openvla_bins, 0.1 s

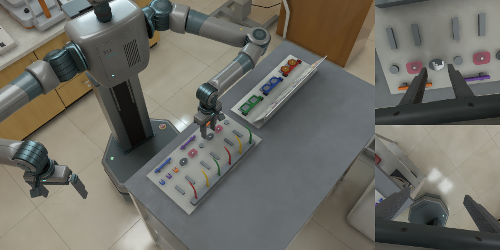R -420 235 1159, 7 57 82, -100 -1 9, 128. L 96 30 1526, 7 58 81, -69 61 -38, 49. Base. Camera 1316, -7 -58 -81

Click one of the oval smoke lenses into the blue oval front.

128 128 128 128 128 128 255 128 130 131 128 128 128 97 128 128 128
